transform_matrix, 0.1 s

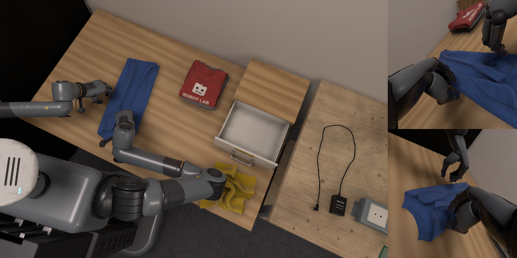R 366 -27 87, 3 2 -100, 87 50 4, 26, tips 17 26 123, 25 68 125, 6 68 125, -15 69 121. L 460 109 84, -2 0 -100, -84 54 2, 24, tips 17 -26 123, 25 -67 124, 6 -67 124, -14 -67 121. Base. Camera 83 -408 1196, 29 8 -95, 26 -97 0
right matrix: -0.498 0.866 0.034 0.366 0.867 0.498 0.021 -0.027 0.002 0.040 -0.999 0.087; gripper: 0.026; thumb: 0.017 0.026 0.123; index: 0.025 0.068 0.125; middle: 0.006 0.068 0.125; ring: -0.015 0.069 0.121
left matrix: -0.543 -0.840 -0.015 0.460 -0.840 0.543 0.005 0.109 0.004 0.015 -1.000 0.084; gripper: 0.024; thumb: 0.017 -0.026 0.123; index: 0.025 -0.067 0.124; middle: 0.006 -0.067 0.124; ring: -0.014 -0.067 0.121
base: 0.000 0.000 0.000

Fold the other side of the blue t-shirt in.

right matrix: -0.484 0.875 0.033 0.364 0.875 0.483 0.020 -0.033 0.002 0.039 -0.999 0.087; index: 0.026 0.068 0.125
left matrix: -0.557 -0.830 -0.014 0.461 -0.830 0.557 0.000 0.100 0.007 0.011 -1.000 0.085; index: 0.026 -0.067 0.124; ring: -0.015 -0.067 0.121
base: 0.000 0.000 0.009
